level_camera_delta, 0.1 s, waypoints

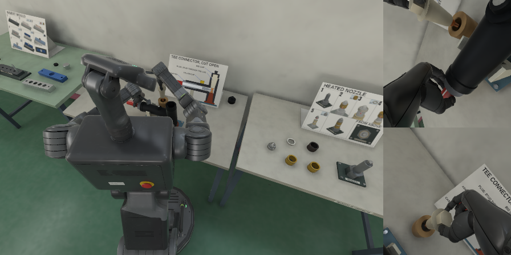R -171 804 958, -1 100 -1, -4 1 100, 18, tips 14 24 124, 18 70 125, 7 44 66, -10 41 58, -22 41 53. L -335 883 870, -46 89 -1, -36 -20 -91, 23, tips 15 -27 124, 21 -65 126, 4 -66 125, -13 -61 121, -27 -62 110. Base. Camera 996, 2 79 61, 100 -3 0

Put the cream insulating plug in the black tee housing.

R500460491499501500485t505530490i502471490m500500498r500500499l500501498 L501499500498500500485t501474491i499519493m500507497r500503499l500500500 B500500501
